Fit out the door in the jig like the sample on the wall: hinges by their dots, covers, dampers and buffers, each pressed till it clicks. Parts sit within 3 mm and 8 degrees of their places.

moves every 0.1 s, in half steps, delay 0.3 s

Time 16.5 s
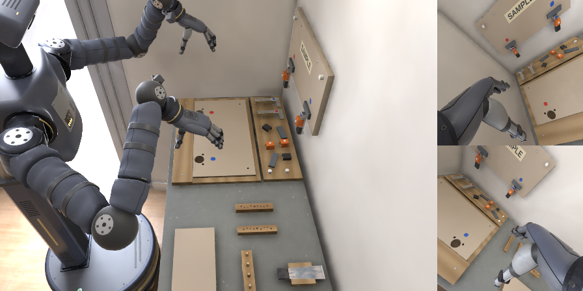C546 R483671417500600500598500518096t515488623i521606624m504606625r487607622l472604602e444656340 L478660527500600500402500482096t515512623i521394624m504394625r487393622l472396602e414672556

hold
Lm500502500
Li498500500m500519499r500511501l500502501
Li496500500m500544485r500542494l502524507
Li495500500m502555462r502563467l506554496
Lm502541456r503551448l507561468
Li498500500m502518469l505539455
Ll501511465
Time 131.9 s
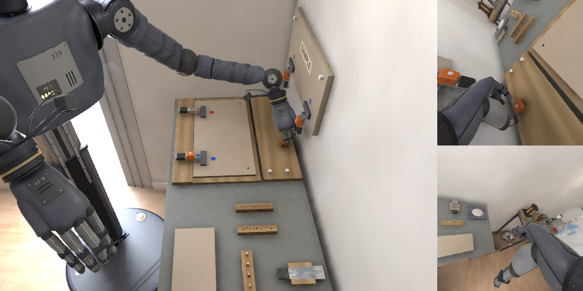C546 R445621318500600500577500437096t515488623i521606624m504606625r487607622l472604602e361606298 L559717468529596504486500599021t515478624i515429625m506456574r490460566l479461559e468660506

L500504500
hold
hold
Lt500495500i500504500
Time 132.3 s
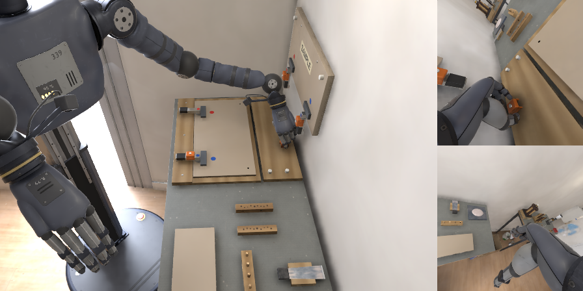C546 R445621318500600500577500437096t515488623i521606624m504606625r487607622l472604602e361606298 L559722468529596504487500599021t515478624i515429625m506456574r490460566l479461559e469661504

hold
Lt500495500i500504500
Lt500495500i500504500
Lt500496500i500504500
Lt500495500i500505500
Lt500499500i500501500
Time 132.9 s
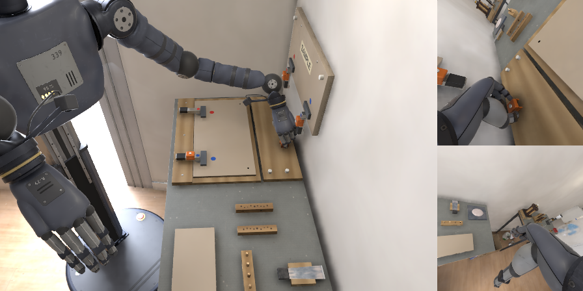C546 R445621318500600500577500437096t515488623i521606624m504606625r487607622l472604602e361606298 L559722468529596504487500599014t515473624i515432625m506456574r490460566l479461559e469661504

Lt501494498i501506498m500500499r500500499l500500499
Lt501489496i502511496m500500497r500500497l500500497
Lt501486496i502514496l501500497
L500490500m500500497r500500497
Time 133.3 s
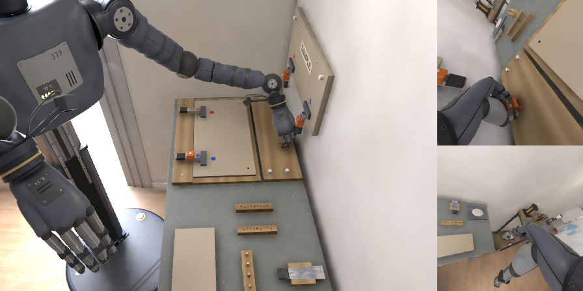C546 R445621318500600500577500437096t515488623i521606624m504606625r487607622l472604602e361606298 L559722468529596504487500599011t515471625i515434626m506456574r490460566l479461559e469661504

L500474500m500500497r500500497l501499498
L497458502t501487496m500500497l500500498
L490452506m500500497r500500497l500500498
L467462519500502500500m500500497r500500497l500500498
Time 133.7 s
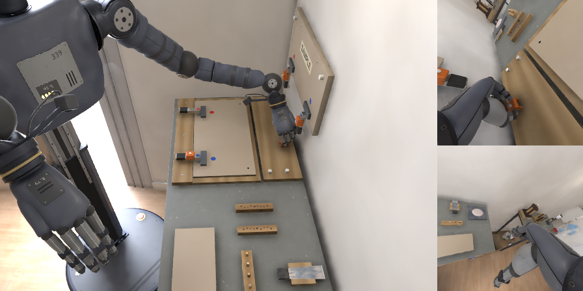C546 R445621318500600500577500437096t515488623i521606624m504606625r487607622l472604602e361606298 L559719468529596504487500599009t515470624i516436625m506456570r490460562l479461556e469661505

L432480535e435506548
L408494548500502500500m500500497r500499498l500499498
L399500554500504500500
L399500554
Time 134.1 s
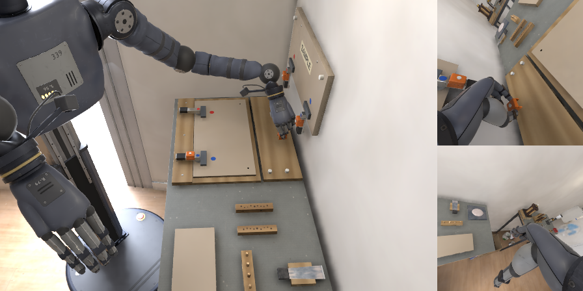C546 R445621318500600500577500437096t515488623i521606624m504606625r487607622l472604602e361606298 L551712472529596504488500599009t515469624i516436625m506456566r491460559l479460553e461660513

L401500553m500499498r499499499l500499499
L403502552501502502500
L402502550501504502500
L403500552r500499499l500499499
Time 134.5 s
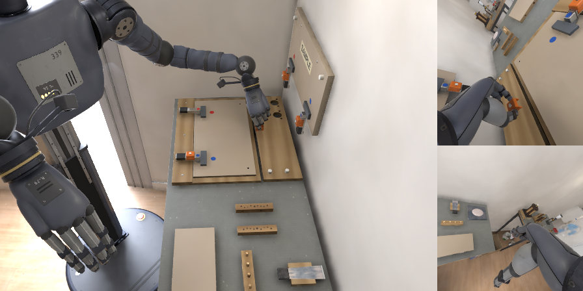C546 R445621318500600500577500437096t515488623i521606624m504606625r487607622l472604602e361606298 L533711482530595503490500599009t515469624i516436625m506456564r491459557l479460552e446660521

L401500553498504501500
L401500553
L403502552500502500500
L403502552501504502500
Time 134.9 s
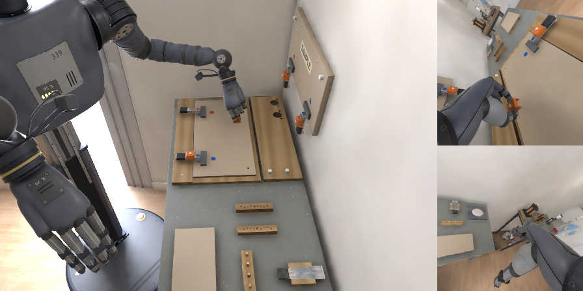C546 R445621318500600500577500437096t515488623i521606624m504606625r487607622l472604602e361606298 L509711494529596502492500600009t515469624i516436625m506455563r490458556l478458551e419656528

L403500552e411484478
L403500552500502500500e413494463
L403502549500502500500e419486468
L418508542501504502500e439478482
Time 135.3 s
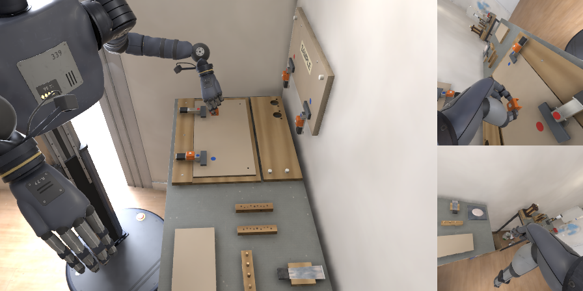C546 R445621318500600500577500437096t515488623i521606624m504606625r487607622l472604602e361606298 L490712504529596502494500600009t515469624i516436625m506455563r490458556l478458551e404651528

L444518531
L468520517
L490512506
hold
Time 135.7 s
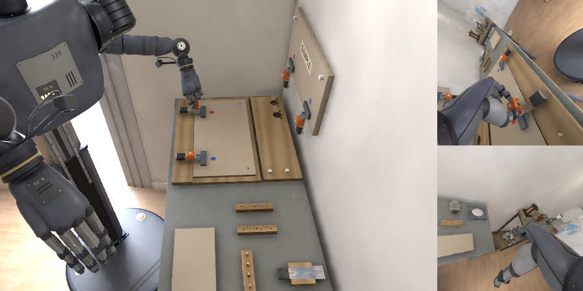C546 R445621318500600500577500437096t515488623i521606624m504606625r487607622l472604602e361606298 L472712514530596502496500600009t515469624i516436625m506455563r490458556l478458551e387648522

hold
hold
L500502500
L500504500
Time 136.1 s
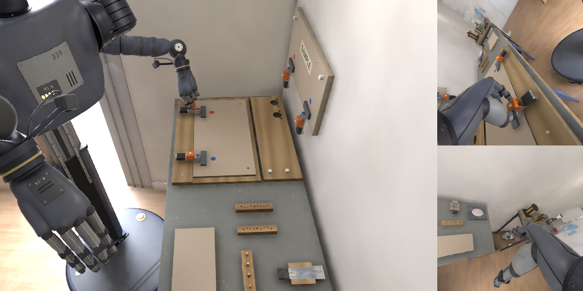C546 R445621318500600500577500437096t515488623i521606624m504606625r487607622l472604602e361606298 L469715515529596502496500600009t515469624i516436625m506455563r490458556l478458551e385647521

L500510500
L500514500
L500516500
L500514500
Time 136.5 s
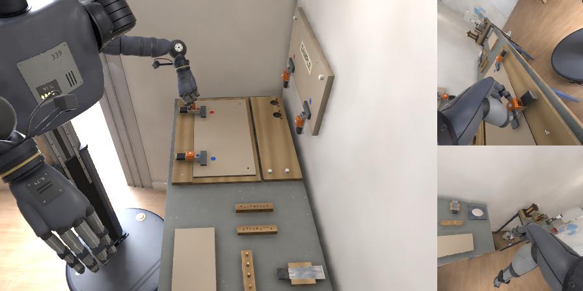C546 R445621318500600500577500437096t515488623i521606624m504606625r487607622l472604602e361606298 L469715515529596502496500600009t515469624i516436625m506455563r490458556l478458551e385648521

L500508500
hold
hold
L500500500t501493498i501507498
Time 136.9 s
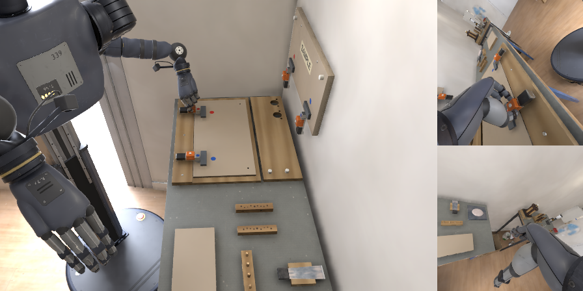C546 R445621318500600500577500437096t515488623i521606624m504606625r487607622l472604602e361606298 L469718515529596501496500600009t515469624i516436625m506455563r490458556l478458551e386649520

Lt500499500i500501500
L500498500t500501500i500498500
L500494500t500503500i500497500
L500478500t500504500i500496500
L499464498t500506500i500495500m500501503r500501502l500501501
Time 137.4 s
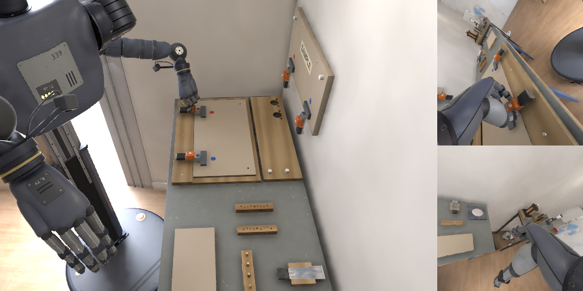C546 R445621318500600500577500437096t515488623i521606624m504606625r487607622l472604602e361606298 L469718515529596501496500600011t515471624i516435625m506455563r490458556l478458551e386649520

L500468488i500497500m500501507r500503503l501503503
L500482477m500502507r500501506l500501504
L501496471m500500506r500501504l500501503
L501504471m500500505r500500503l501501506
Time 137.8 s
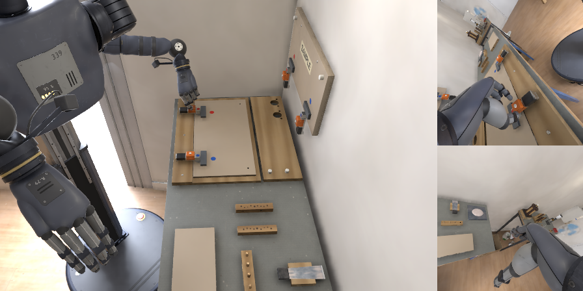C546 R445621318500600500577500437096t515488623i521606624m504606625r487607622l472604602e361606298 L469713514529596502496499600019t515476624i516429625m506456566r490459558l478459552e384647521

L502510480r500500502
L500514493r500500502
L501520502i499500500m500500501r500500502
L500524504r500500502
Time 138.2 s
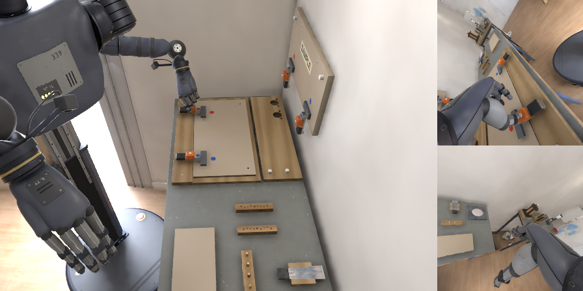C546 R445621318500600500577500437096t515488623i521606624m504606625r487607622l472604602e361606298 L469713509529596502496499600020t515477624i516429625m506457573r490460562l479461558e384648520

L501532506r500500502
L504538507t503501501
L508536505
L509530504t506503502
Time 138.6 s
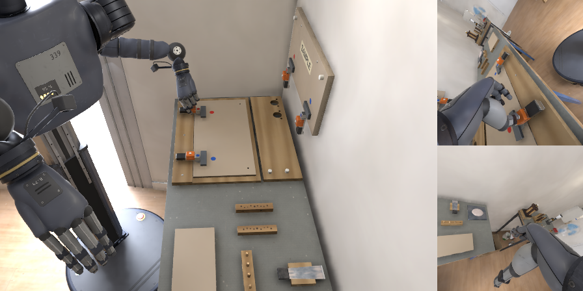C546 R444621318500600500578500437096t515488623i521606624m504606625r487607622l472604602e361606298 L469715509529596503496499600019t512476623i515429625m506457574r490460565l479461559e384648519

L509500499t507504503
L507472493t508504503
L503470493t507504502
L497482495497502499500t501500500
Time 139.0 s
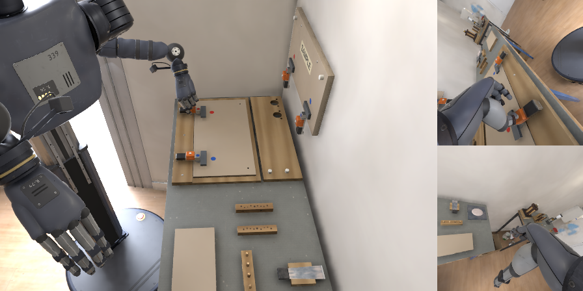C546 R444621318500600500577500437096t515488623i521606624m504606625r487607622l472604602e361606298 L469715509530595504496497600019t512476624i515429625m506457574r490460566l479461559e383648519

Lt497498499
L497496499
hold
hold
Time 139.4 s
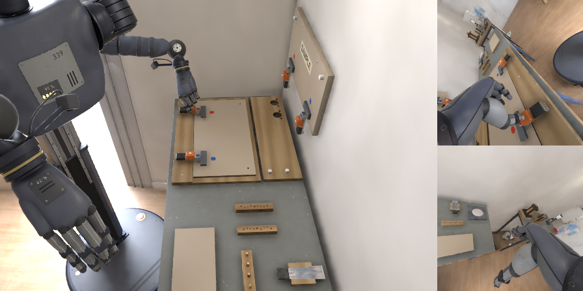C546 R445621318500600500577500437096t515488623i521606624m504606625r487607622l472604602e361606298 L469711508529596502497499600021t517479625i515429625m506457574r490460566l479461559e383647520

L504502502
L502502503
hold
L500500500
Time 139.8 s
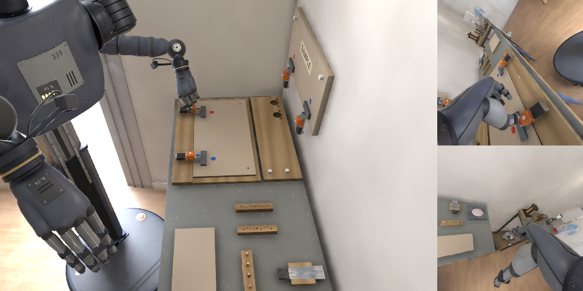C546 R445621319500600500577500437096t515488623i521606624m504606625r487607622l472604602e361606298 L469711508529596502497499600020t515478625i515429625m506457574r490460566l479461559e383647520

hold
hold
L513494487499498503500t500499500i500501500
L529488470t501494499i501505499
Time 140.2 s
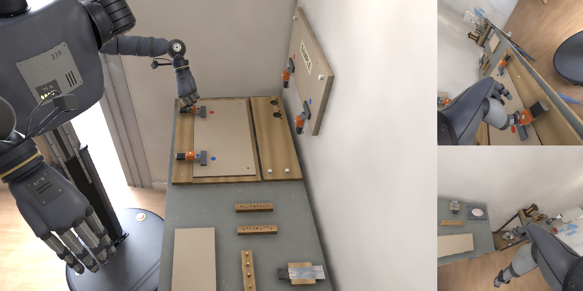C546 R445621318500600500577500437096t515488623i521606624m504606625r487607622l472604602e361606298 L469711508529596502497499600020t515478625i515429625m506457574r490460566l479461559e383647520

L549490450499498506500t500497500i500503500
L564498436498496508500t500497500i500503500
L574500430498494508500t500493499i501507499m500500498r500499498l500499498
L577500428500494507500t500499500i500501500m500500501r500500501l500499500e580544499
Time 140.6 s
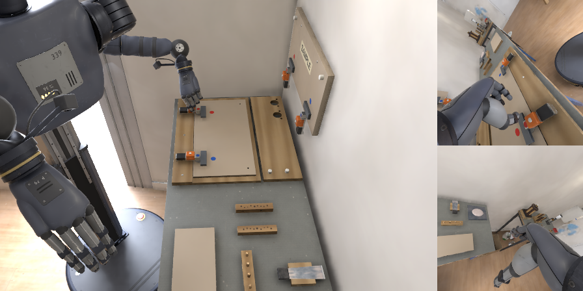C546 R445621318500600500577500437096t515488623i521606624m504606625r487607622l472604602e361606298 L475709503527596501495500600015t516474624i515432625m506457574r490460566l479461559e388649522

L576500426500496507500t500494499i500506499m500500499r500500499l500500499
L574498425498496508500t499503501i499498501m500500501r500500501l500500501
L574498425498494508500
L575500427498494508500l500500501
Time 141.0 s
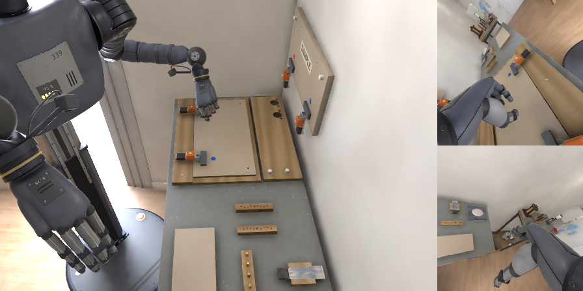C546 R445621318500600500577500437096t515488623i521606624m504606625r487607622l472604602e361606298 L489710489522598502492500600010t515471624i516435625m507457573r490460565l479460559e400655523

L575500427498494508500t500501500
L575500427498496508500e594528465
L575498427498496508500e594526458
L574498425498494508500e592518454
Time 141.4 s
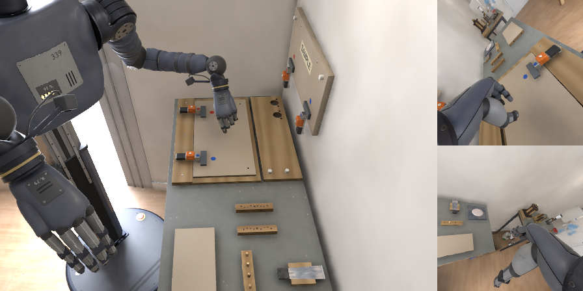C546 R445621318500600500577500437096t515488623i521606624m504606625r487607622l472604602e361606298 L507710471514599502488500599012t515473625i515434626m507457574r490460566l479461559e426664520

L574500425500494507500e590512451
L575500427499496506500e587508443
L575498427497496507500
L575500427498494508500
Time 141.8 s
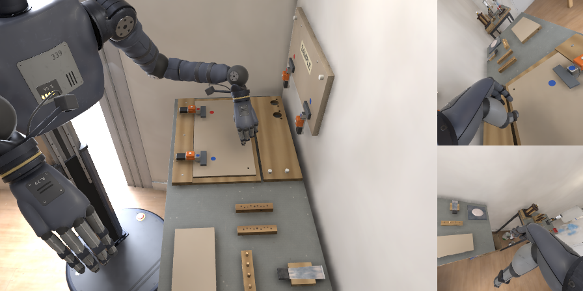C546 R445621318500600500577500437096t515488623i521606624m504606625r487607622l472604602e361606298 L522710456507600501484500599012t515472624i515434626m507457574r490460566l479461559e446668510

L568506431500494507500
L559514439499496506500
L536526463
L513534487
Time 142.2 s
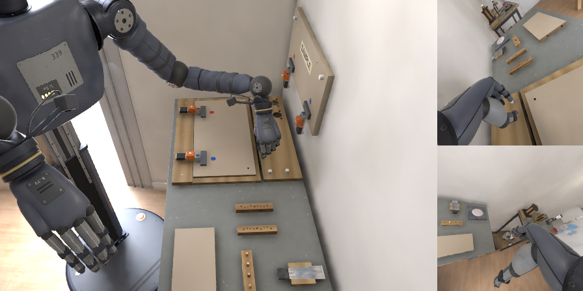C546 R445621318500600500577500437096t515488623i521606624m504606625r487607622l472604602e361606298 L536710442502600501481500598012t515472624i515434626m507457574r490460566l479461559e460668500

L500524500
hold
hold
hold
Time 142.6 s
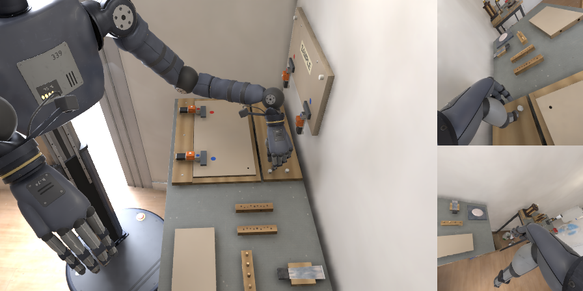C546 R445621318500600500577500437096t515488623i521606624m504606625r487607622l472604602e361606298 L543716435500600500480500598012t515472624i515434626m507457574r490460566l479461559e469667490

hold
hold
L497500499
L494500499
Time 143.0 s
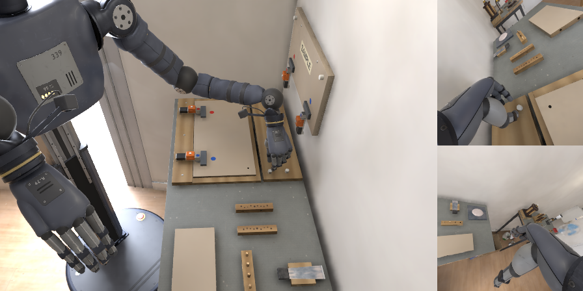C546 R445621318500600500577500437096t515488623i521606624m504606625r487607622l472604602e361606298 L543716435500600500480500598012t515472624i515434626m507457574r490460566l479461559e468668490

hold
hold
L502498499
hold
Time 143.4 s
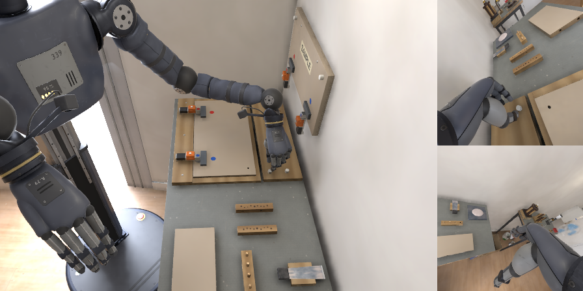C546 R445621318500600500577500437096t515488623i521606624m504606625r487607622l472604602e361606298 L542716435500600500480500598012t515472624i515434626m507457574r490460566l479461559e468668490

L500506500
L500522500
L500534500
L500536500
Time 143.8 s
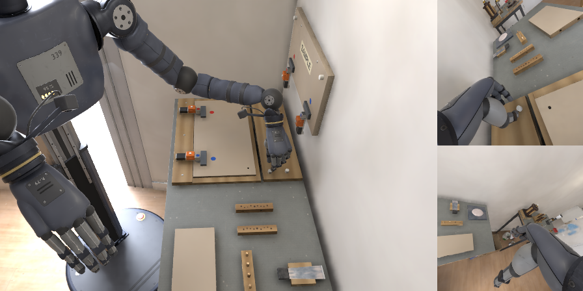C546 R445621318500600500577500437096t515488623i521606624m504606625r487607622l472604602e361606298 L542716435500600500480500598012t515472624i515434626m507457574r490460566l479461559e468668490

L500528500
L500514500500498500500
hold
hold
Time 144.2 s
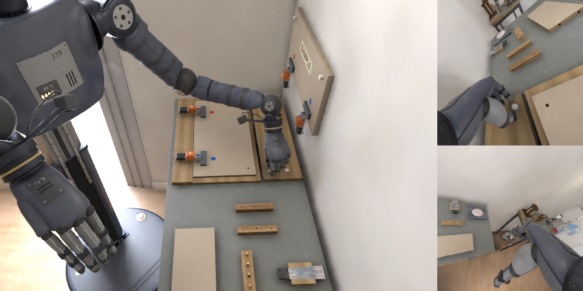C546 R445621318500600500577500437096t515488623i521606624m504606625r487607622l472604602e361606298 L542722435500600500480500598012t515472624i515434626m507457574r490460566l479461559e468668489

Lt500494500i500506500
hold
Li501507500
Lt500495500i501507500
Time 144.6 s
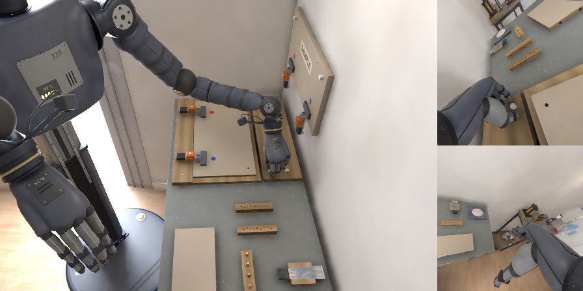C546 R445621318500600500577500437096t515488623i521606624m504606625r487607622l472604602e361606298 L542723435500600500479500598012t515472624i515434626m507457574r490460566l479461559e468669488

Lt500496500i501506500
Lt500499499i500504499
Lt501493498i501508497m500500499r500500499l500500499
Lt501487496i502513495m500500497r500500497l500500497
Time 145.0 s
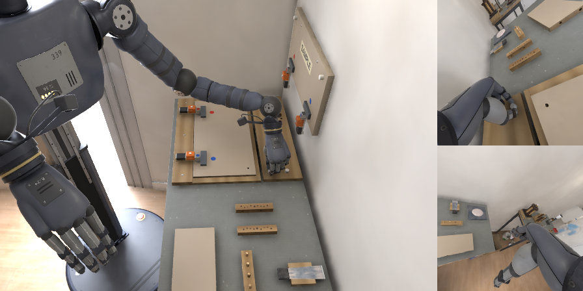C546 R445621318500600500577500437096t515488623i521606624m504606625r487607622l472604602e361606298 L542723435500600500479500598002t515466625i516441627m507457574r490460566l479461559e468669488

L500494500t502485495i503515494l501500497
L500484500m500500497r500500497
L500474500t502484495i503515495m500500497r500500497l501499498
L500470500m500500497l500500498
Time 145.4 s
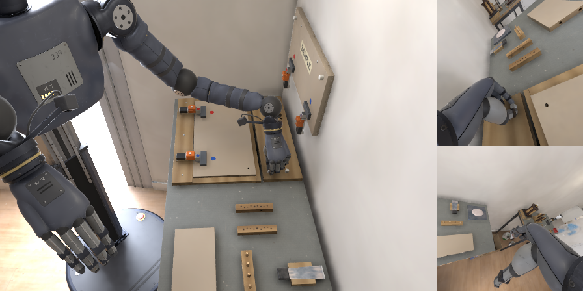C546 R445621318500600500577500437096t515488623i521606624m504606625r487607622l472604602e361606298 L542723435500600500479500598001t515466624i516443626m507457572r490460564l478461558e468669488

L486470504m500500497r500500497l500500498
L457476510t502486495i501516494m500500497r500500497l500500498
L431484515e442518536
L417494519m500500497r500499498l500499498e430518539
